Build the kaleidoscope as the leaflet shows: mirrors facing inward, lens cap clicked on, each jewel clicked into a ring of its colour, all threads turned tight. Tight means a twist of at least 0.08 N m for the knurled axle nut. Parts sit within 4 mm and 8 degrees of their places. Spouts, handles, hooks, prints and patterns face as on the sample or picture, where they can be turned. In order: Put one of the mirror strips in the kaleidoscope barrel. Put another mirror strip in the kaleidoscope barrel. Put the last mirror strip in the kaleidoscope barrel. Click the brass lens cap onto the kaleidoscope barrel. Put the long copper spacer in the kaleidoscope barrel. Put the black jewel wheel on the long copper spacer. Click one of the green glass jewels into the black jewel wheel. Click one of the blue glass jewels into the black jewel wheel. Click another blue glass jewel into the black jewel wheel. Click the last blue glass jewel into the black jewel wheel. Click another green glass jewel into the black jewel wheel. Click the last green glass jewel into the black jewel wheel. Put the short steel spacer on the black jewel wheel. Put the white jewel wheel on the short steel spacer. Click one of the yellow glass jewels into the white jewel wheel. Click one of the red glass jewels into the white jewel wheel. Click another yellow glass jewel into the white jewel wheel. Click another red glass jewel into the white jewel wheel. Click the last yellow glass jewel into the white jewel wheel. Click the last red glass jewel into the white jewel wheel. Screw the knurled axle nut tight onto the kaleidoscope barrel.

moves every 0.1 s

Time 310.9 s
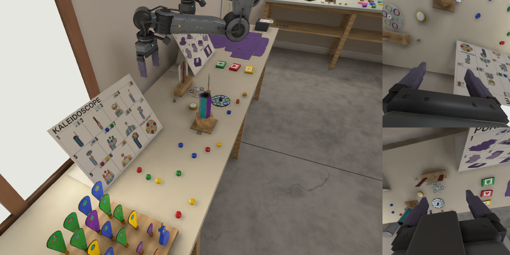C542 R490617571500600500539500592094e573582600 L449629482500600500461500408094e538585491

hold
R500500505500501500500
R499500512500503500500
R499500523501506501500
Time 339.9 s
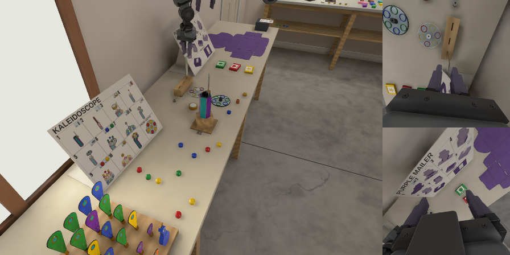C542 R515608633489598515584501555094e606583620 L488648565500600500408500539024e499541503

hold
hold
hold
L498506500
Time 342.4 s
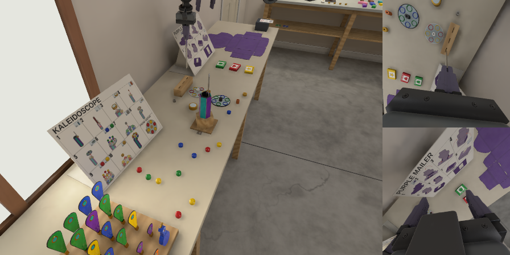C542 R515608633489598515584501555094e606583620 L487626564499600501403499523002e493529495

L507476470499482500500e490471473
L510485461500481500500e493475465
L511490455500481499500
L511491454500482499500
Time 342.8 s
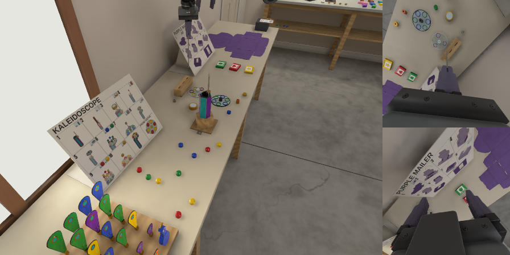C542 R515608633489598515584501555094e606583620 L490616549499600500400499495002e490519479

L511491453500482499500e505487454
L511491453500482500500e507483456
L510491453500482500500e512489455
L511492453499482499500e516494453
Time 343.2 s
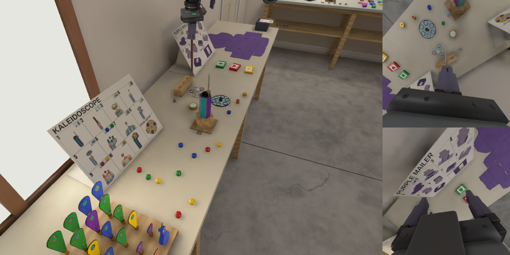C542 R514608633489598515584501555094e606583620 L496612526500600501407500464002e493514458

L511491453499481499500e519493455
L511491453500481500500e524492453
L511491453500482500500e528491453
L511491453500482500500
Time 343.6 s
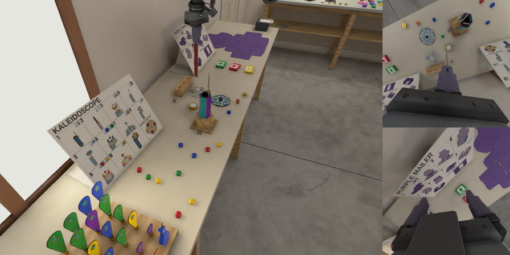C542 R515608633489598515584501555094e606583620 L500608505500600500421500439002e504511437

L510491454500482500500
L511491454500482500500
L511491453500482500500
L511492453500482499500
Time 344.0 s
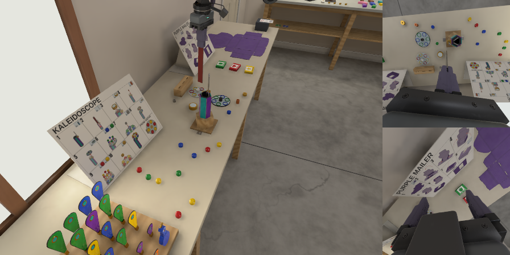C542 R514608633489598515584501555094e606583620 L504604487500600501439500421002e522507418

L510495455499483499500
L509500460499485500500
L506509475500490500500
L502516490500496500500
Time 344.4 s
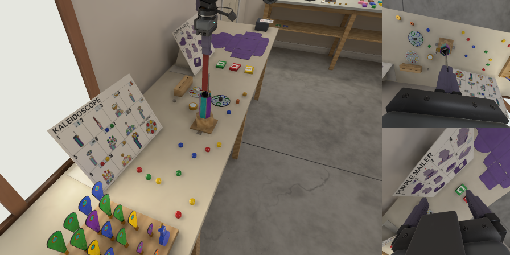C542 R515608633489598515584501555094e606583620 L509604467500600500460500408002e539504408

L499514498
L500508500
L500504500
L500502500
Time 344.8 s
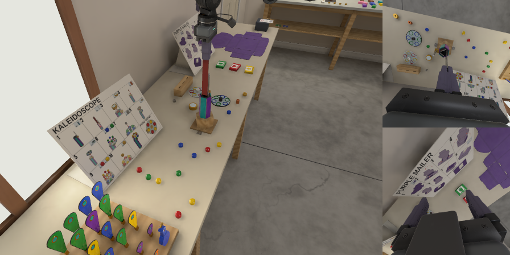C542 R515608633489598515584501555094e606583620 L509608467500600500461500408002e538504409

L500501500
hold
hold
L500503501
L501506501
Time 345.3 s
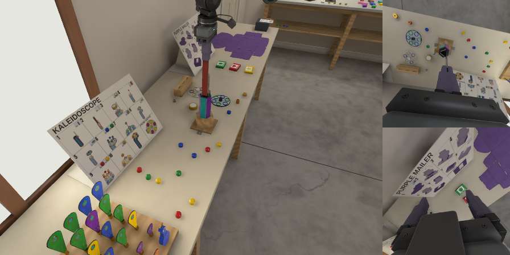C542 R515608633489598515584501555094e606583620 L509609467500600500461500408002e537504409

L501507500
L500505499
L500503500
hold
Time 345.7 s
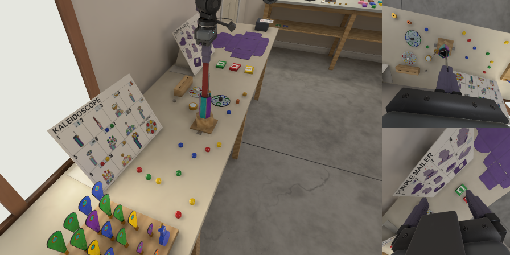C542 R515608633489598515584501555094e606583620 L509612467500600500461500408002e536505410

hold
hold
L499508500
L499519500
